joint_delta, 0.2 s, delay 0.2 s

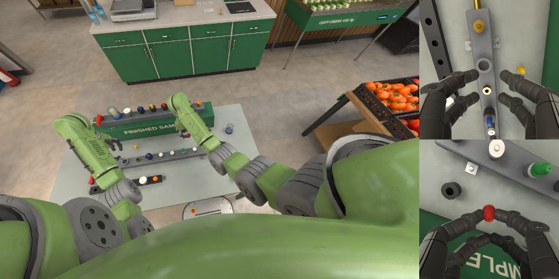R joints -28 29 8 68 132 132 45, 538 47 922, 0 0 -100, -42 91 0, 9, tips 18 -12 146, 18 13 146, -18 7 143, -18 -5 143. L joints 30 -8 57 63 121 146 -96, 452 411 971, 1 0 -100, 99 -12 1, 28, tips 18 22 147, 18 -22 146, -18 -22 146, -18 21 146. Torso joints 804. Base. Head -10 62. Camera 98 -10 1632, 46 -8 -88, -18 -98 0

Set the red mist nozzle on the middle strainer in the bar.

R403482544527423608519491t500509496i500486494m500494497r500507497 L500500500500500500501500t500500500i500499500m500499500r500500500 B500500500 E500500
